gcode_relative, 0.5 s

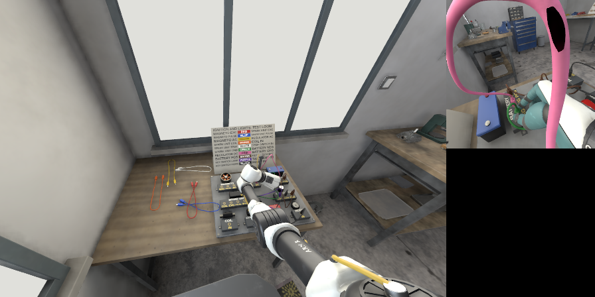R 545 -445 63, 50 -49 -72, -70 -71 0, 0, tips 14 36 125, 17 56 127, 7 45 63, -10 43 56, -22 41 51. Base. Camera 65 -8 740, 76 -20 -62, -25 -97 1

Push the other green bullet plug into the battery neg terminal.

G91 G1 X1.4 Y0.5 Z2.5
M100 (thumb) -1.4 -4.0 3.0
M100 (index) -1.4 3.8 2.9
